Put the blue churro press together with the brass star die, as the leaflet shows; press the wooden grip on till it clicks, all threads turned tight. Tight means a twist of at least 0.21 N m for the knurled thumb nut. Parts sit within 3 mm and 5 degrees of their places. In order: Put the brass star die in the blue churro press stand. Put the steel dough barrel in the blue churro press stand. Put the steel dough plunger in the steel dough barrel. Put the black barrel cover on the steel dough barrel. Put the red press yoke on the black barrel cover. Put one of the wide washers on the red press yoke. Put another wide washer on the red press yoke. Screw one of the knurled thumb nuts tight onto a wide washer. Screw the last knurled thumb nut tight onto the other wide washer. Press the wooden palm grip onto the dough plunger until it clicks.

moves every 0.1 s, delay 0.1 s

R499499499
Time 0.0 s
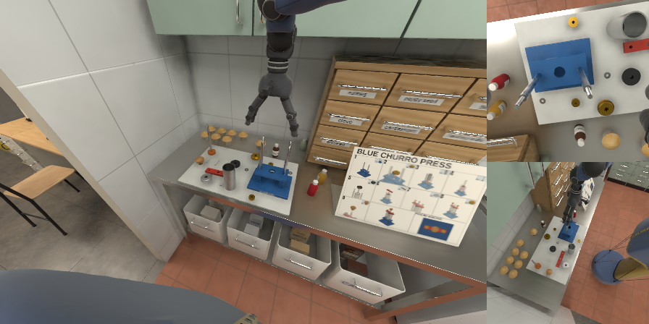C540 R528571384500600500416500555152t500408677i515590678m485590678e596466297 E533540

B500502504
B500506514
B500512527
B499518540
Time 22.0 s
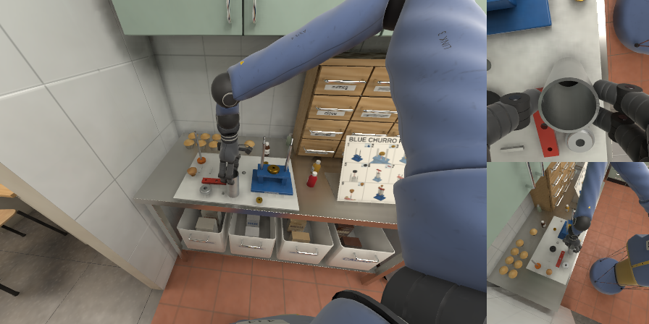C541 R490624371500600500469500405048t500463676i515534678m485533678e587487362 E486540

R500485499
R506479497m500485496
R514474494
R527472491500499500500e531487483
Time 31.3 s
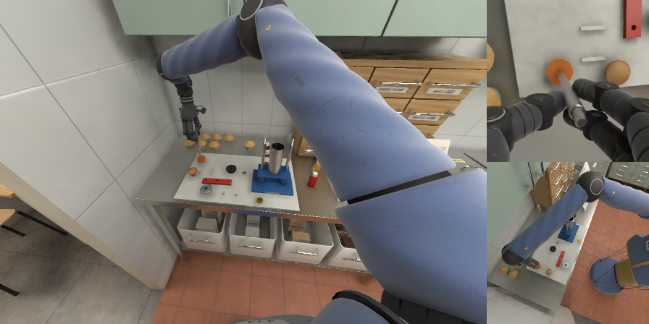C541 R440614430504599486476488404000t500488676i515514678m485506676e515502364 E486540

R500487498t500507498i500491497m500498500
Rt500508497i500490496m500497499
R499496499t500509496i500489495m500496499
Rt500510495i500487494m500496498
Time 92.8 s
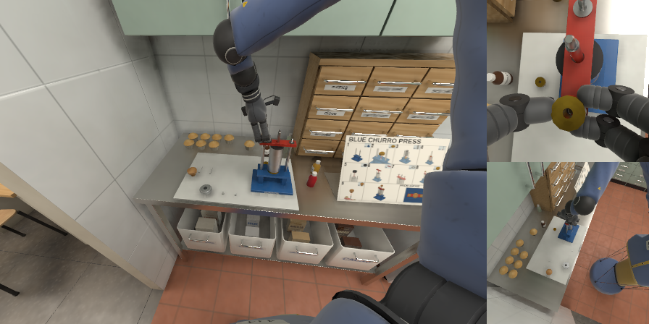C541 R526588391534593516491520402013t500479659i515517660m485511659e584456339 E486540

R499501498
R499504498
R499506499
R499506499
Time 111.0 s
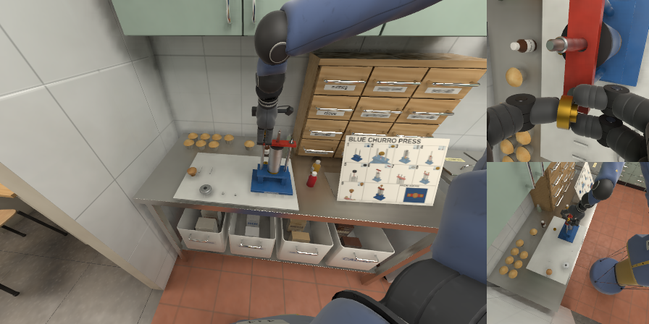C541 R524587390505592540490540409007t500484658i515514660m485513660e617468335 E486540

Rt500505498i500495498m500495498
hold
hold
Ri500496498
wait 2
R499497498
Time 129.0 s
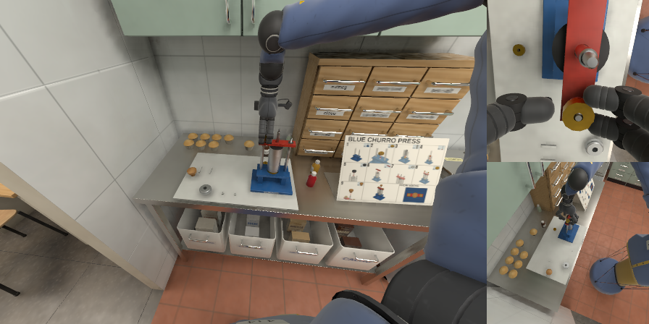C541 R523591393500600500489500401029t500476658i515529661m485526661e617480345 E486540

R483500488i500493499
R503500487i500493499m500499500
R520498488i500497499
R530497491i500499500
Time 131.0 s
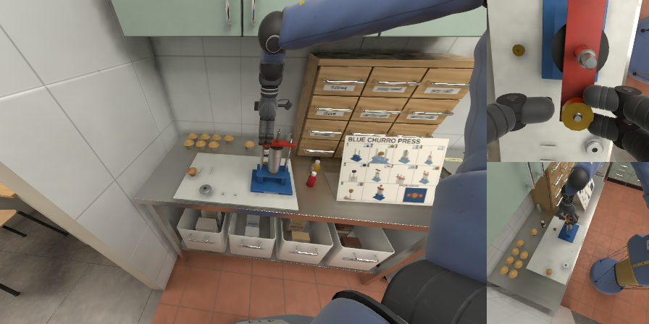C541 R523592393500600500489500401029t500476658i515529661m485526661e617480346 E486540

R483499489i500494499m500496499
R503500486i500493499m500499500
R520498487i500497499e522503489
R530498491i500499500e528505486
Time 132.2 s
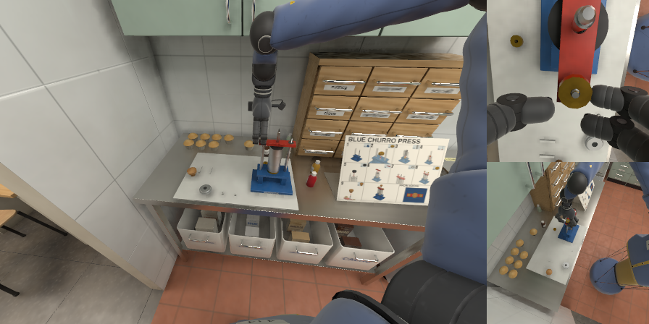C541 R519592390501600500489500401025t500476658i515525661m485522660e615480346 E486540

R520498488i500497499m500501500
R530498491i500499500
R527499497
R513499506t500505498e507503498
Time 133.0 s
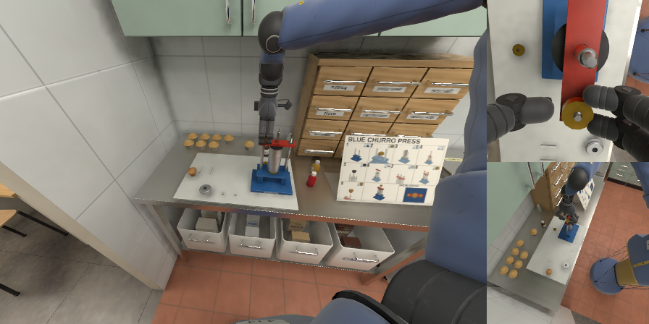C541 R523592393500600500489500401029t500476658i515529661m485526660e617481346 E486540

R486499491
R510500492i500493498m500499500
R519498494
R512498496
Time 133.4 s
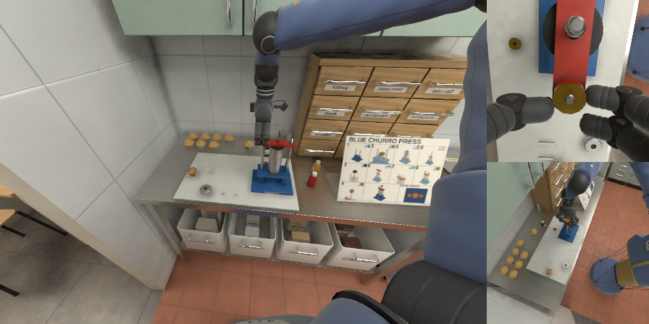C541 R523592390500600500489500401025t500476658i515523660m485523660e618481345 E486540

hold
Ri500501500
hold
hold
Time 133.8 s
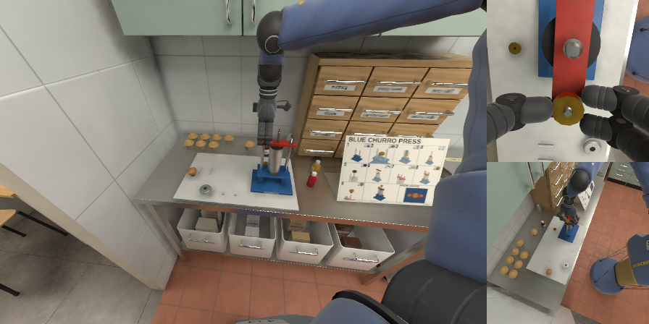C541 R524592390500600500489500401024t500475659i515522660m485523660e620481344 E486540

Ri500501500
hold
R500498498e500499499
hold
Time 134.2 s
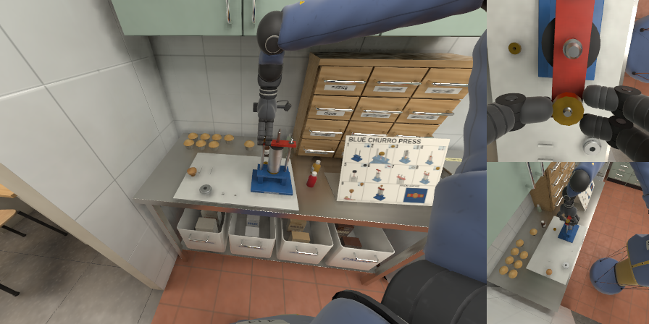C541 R524592390500600500489500401025t500475659i515523660m485523660e620481344 E486540

hold
hold
R510499493
R518499490
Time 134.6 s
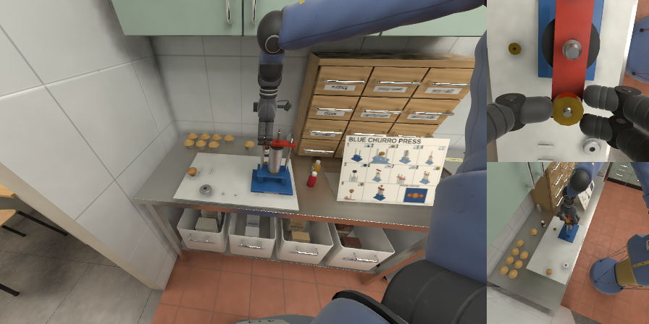C541 R526592389500600500489500401026t500474659i515523660m485523660e622481343 E486540

R514498498
R502498509
R485499515
R472500512e475496513
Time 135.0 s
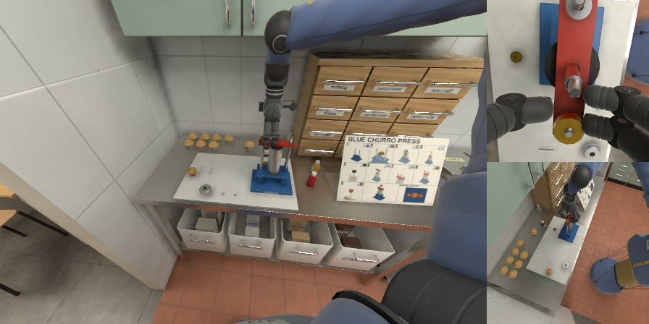C541 R527591392500600500489500401028t500476659i515523660m485529661e621482344 E486540

R469500502
R476499491m500494498
R493499487i500493499m500498500
R513499486i500495499
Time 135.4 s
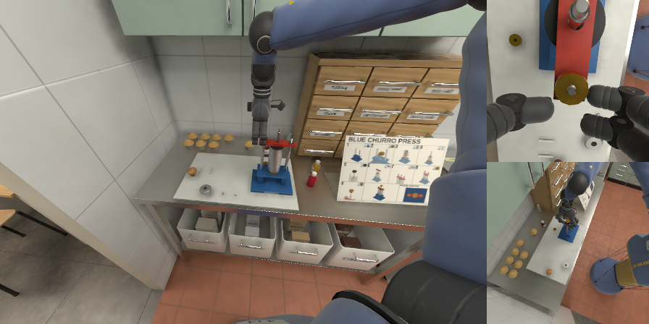C541 R520592390501600500489500401025t500476658i515524660m485523660e616480346 E486540

R526498489i500499500
R530498493m500501500e526506488
R521499501e515504493
R504498510t500504499
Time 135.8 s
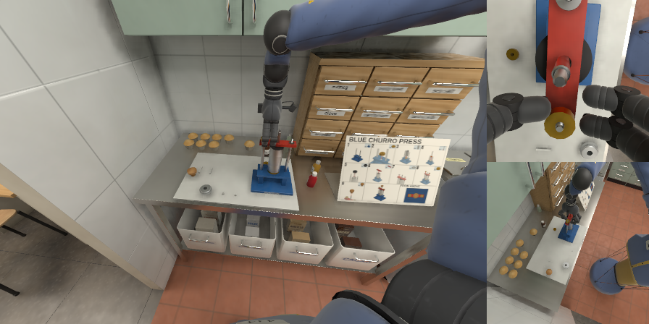C541 R529592387500600500489500401026t500474659i515523660m485523660e624482341 E486540

R484498515t500501500
R472500513m500499500
R469500502
R475499491m500493498
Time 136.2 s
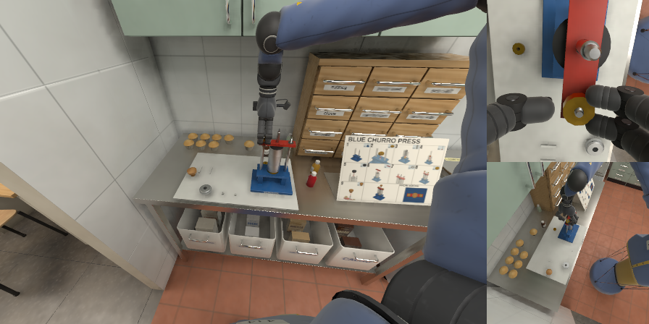C541 R522592392500600500489500401028t500476659i515529662m485525661e617481346 E486540

R492499487i500493498m500498499e500498499
R512499486
R526497488
R531498494t500501499
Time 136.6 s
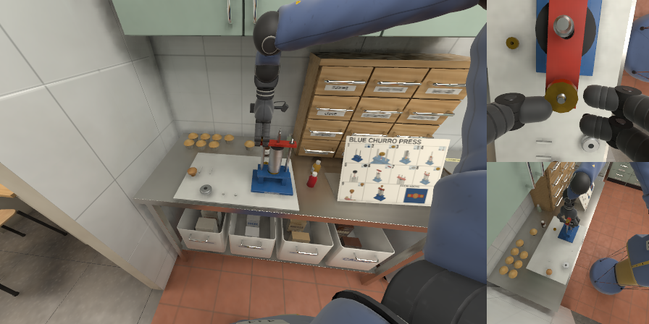C541 R524591388500600501489501401030t500470661i515523660m485522660e622481343 E486540

R524500501t500506497
R506499510t500505498
R484499514t500501500
R470499512e473495513
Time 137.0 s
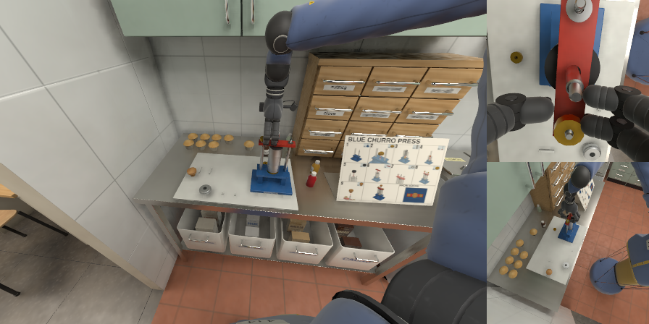C541 R529592391500600500489500401026t500476658i515523660m485526661e624483342 E486540

R467498503e475494510
R475498491i500499500m500493498e486497506
R493498487i500493498m500497499
R511499488500499500500m500499500
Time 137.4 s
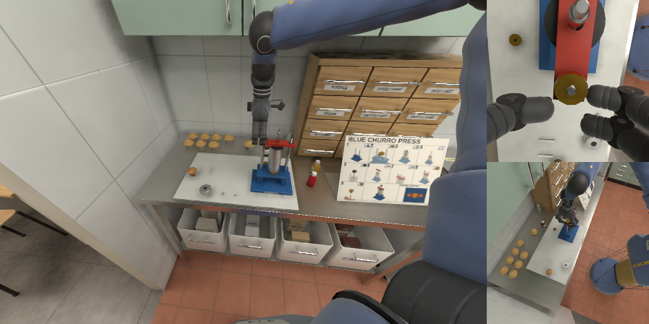C541 R519592390500600500489500401026t500476659i515525661m485523660e615480346 E486540

R516498495500488501500i500499499
R512498503500477500500t500500499i500496499m500496500
R506499503500473500500t500501499i500495500m500495500e501498498
R500499500500474500500m500495500e499497498
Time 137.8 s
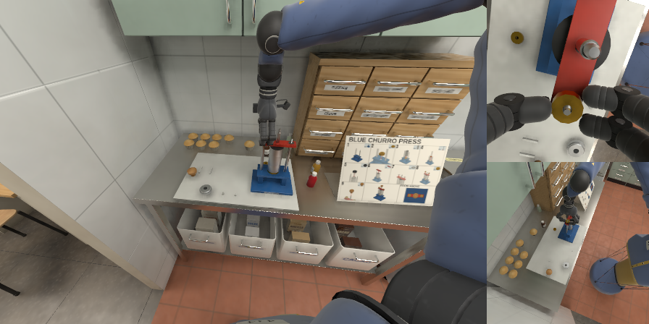C541 R524592390500600500512500401024t500474659i515521660m485521660e620481344 E486540

R498498498500484500500i500496500m500499500
Ri500495500m500501500
Rt500504499i500498499m500498499
R499499499500503500500t500509496i500495497m500493497
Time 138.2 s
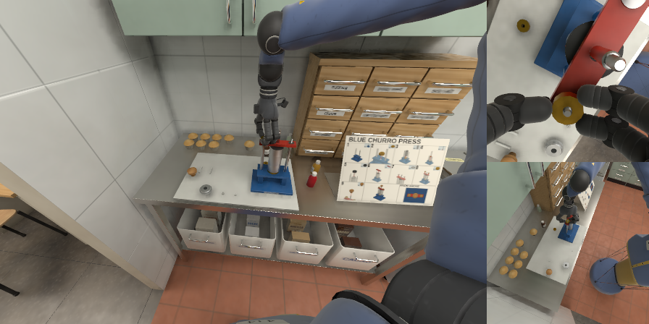C541 R524592390500600500531500405021t500475659i515517660m485519660e620479343 E486540

R499499499500520500500m500493497
R499498499501539499500t500509496i500494497m500493497e503507504
R500498499501547499500t500510495i500493496m500492496
R499498498500548500500t500511494i500492496m500490495e504509504
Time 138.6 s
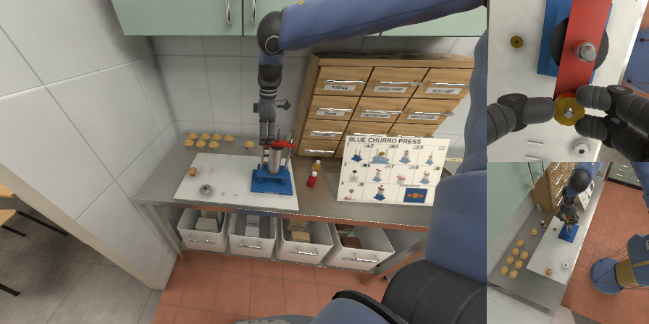C541 R525592390500600500483500401017t500477658i515516659m485518660e620482344 E486540

R499498498500548500500t500513493i500491495m500488494
R498498499500547500500t500513493m500485493e502508504
R497498500500539499500i500495497m500483492
R497498500500521499500
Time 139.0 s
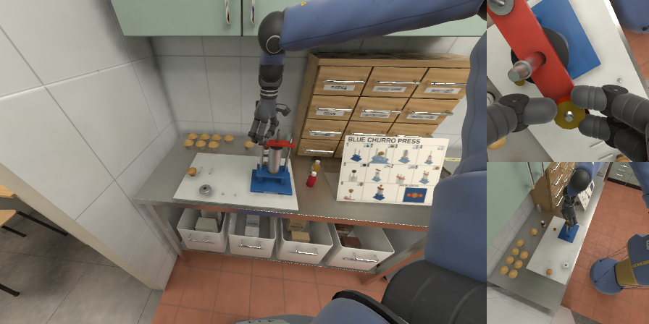C541 R525592390500600500426500433015t500478657i515512658m485520660e621484346 E486540

R497498500500507500500
hold
hold
Rt500508497i500497499m500490496
Rt500501500i500499500m500498500
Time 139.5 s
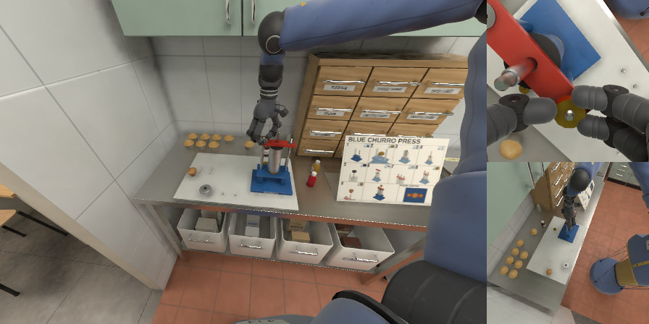C541 R525592390500600500422500437015t500478657i515513658m485520660e622485346 E486540

Rt500499500i500501500m500501500
Rt500498500i500502500m500502500
Rt500497499i500504499m500503499
Ri500503500
Ri500503500
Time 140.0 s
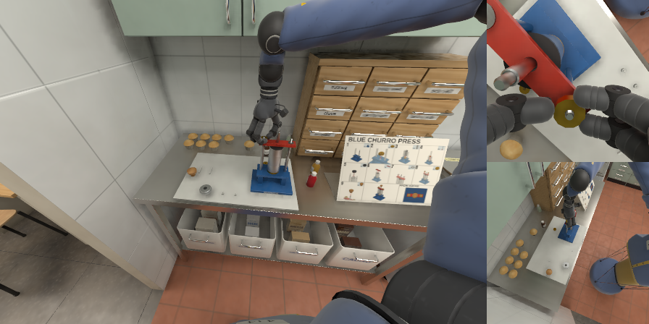C541 R525592390500600500422500438020t500476658i515515658m485522660e622485346 E486540

Rt500501500
R498494499t500499500i500508500m500502500e498495497
R498484499t500499501i500510501e495483490
R496478499500497500500t500495501i500513501m500505500e493477488
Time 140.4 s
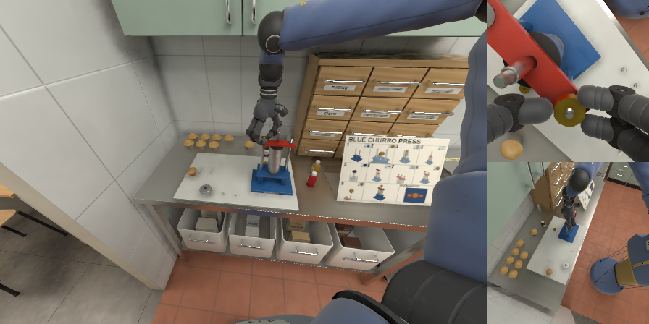C541 R524590390500600500421500438025t500474657i515521658m485524660e620481343 E486540

R492481500500492500500i500508501e490483494
R483492503500485500500t500497501i500503501
R471508508500477500500
R464522513500471500500
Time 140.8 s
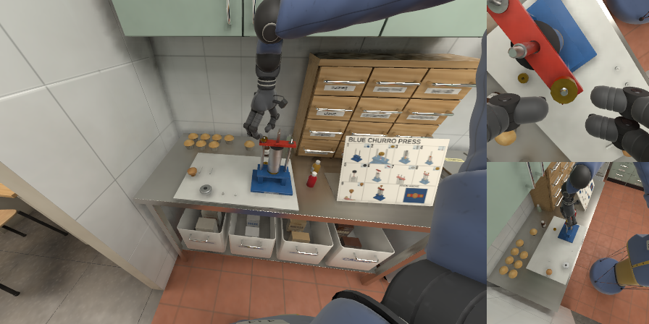C541 R521585391500600500430500429036t500470658i515530659m485528660e616476343 E486540

R465532517501468500500e463508523
R472537519501468500500e468511521
R483539521501470501500e479522523
R493540523501471501500e492535526
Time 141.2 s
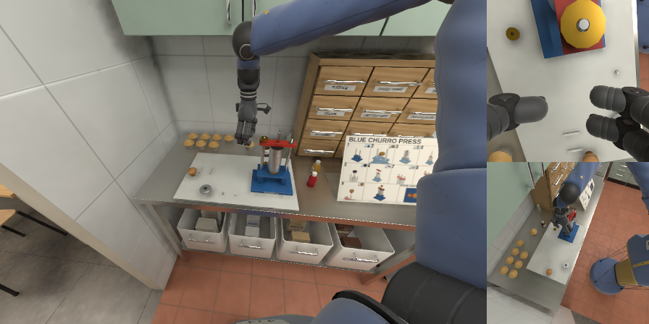C541 R507598398501600499470500405036t500470659i515529660m485529660e600478352 E486540

R501542526501469501500e496535523
R509542526501467501500e503537520
R517538524501466501500e510535515
R524534522501465501500e518536512
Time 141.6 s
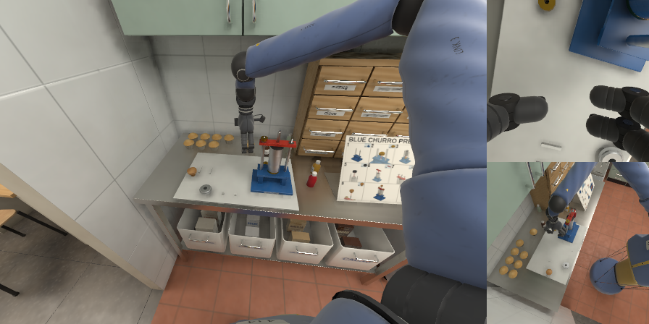C541 R508619411501600499523499403036t500470659i515529660m485529660e598495363 E486540

R531529518501464501500e522531507
R536527515501464501500e524525502
R538524511501464500500e527526500
R537523507501465500500e528526499
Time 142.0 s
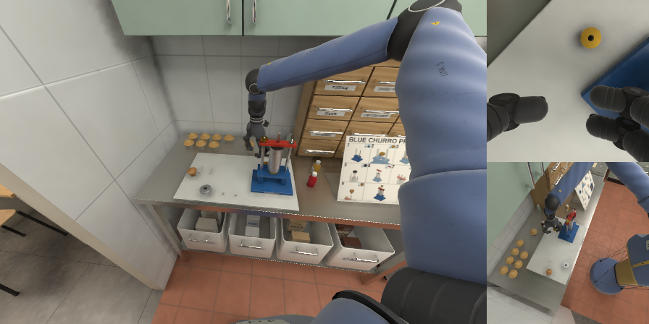C541 R522633419500600499571500430036t500470659i515529660m485529660e608507364 E486540

R531523506501469500500e526527499
R522523503501476500500e516524501
R511521500500488500500
R502515499501497500500
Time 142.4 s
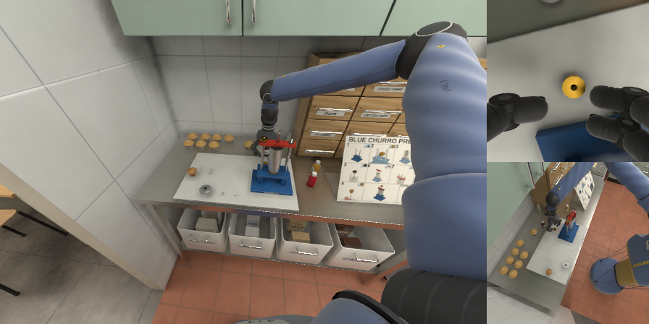C541 R533642422500600500593500463036t500470659i515529660m485529660e615514364 E486540

hold
R499500498
R500498499500500500500
hold
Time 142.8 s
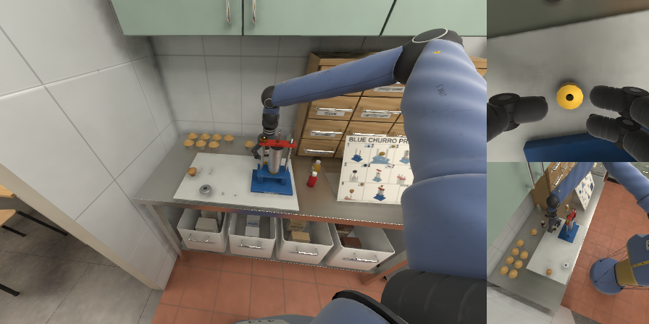C541 R534647422499600500594501466036t500470659i515529660m485529660e616517364 E486540

hold
hold
hold
R498498499
hold
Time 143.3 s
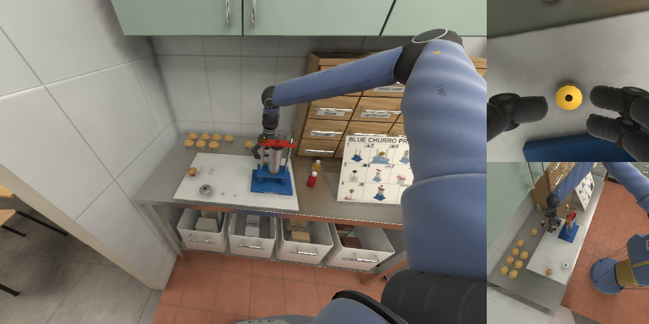C541 R534647422499600500594501466036t500470659i515529660m485529660e616517364 E486540

hold
hold
R499508497t500503500e501515504
R500517497t500505499i500498500m500498500e503526506
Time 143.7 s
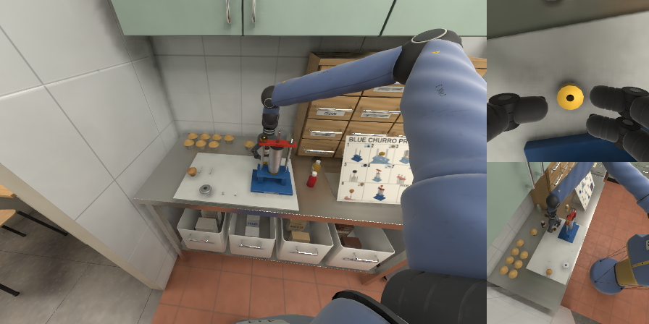C541 R534648422500600500594500466036t500470659i515529660m485529660e616519365 E486540

R500518498t500505500i500497500m500497500e503523505
R499513498t500504500i500496500m500495500e500515504
R499506498i500496500m500495500
Ri500496500m500495500
